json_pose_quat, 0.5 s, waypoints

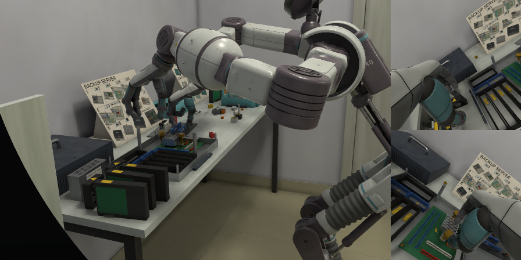R 628 145 892, 5 0 -100, 100 6 5, 19, tips 21 30 153, 23 86 155, 8 54 93. L 591 459 1016, 1 0 -100, -100 1 -1, 63, tips 22 -17 153, 30 -99 154, 6 -100 154. Base. Camera -33 1528 1325, 38 -88 -29, -92 -39 -4
{"right": {"position": [0.628, 0.145, 0.892], "rotation": [0.018, 0.685, 0.729, 0.016], "gripper": 0.019, "thumb": [0.021, 0.030, 0.153], "index": [0.023, 0.086, 0.155], "middle": [0.008, 0.054, 0.093]}, "left": {"position": [0.591, 0.459, 1.016], "rotation": [0.002, -0.705, 0.710, -0.002], "gripper": 0.063, "thumb": [0.022, -0.017, 0.153], "index": [0.030, -0.099, 0.154], "middle": [0.006, -0.100, 0.154]}, "base": [0.000, 0.000, 0.000]}

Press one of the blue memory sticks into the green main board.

{"right": {"position": [0.644, 0.109, 0.893], "rotation": [0.022, 0.693, 0.721, 0.023], "gripper": 0.012, "thumb": [0.021, 0.035, 0.153], "index": [0.023, 0.082, 0.155]}, "left": {"thumb": [0.021, -0.017, 0.153], "index": [0.031, -0.099, 0.154]}}
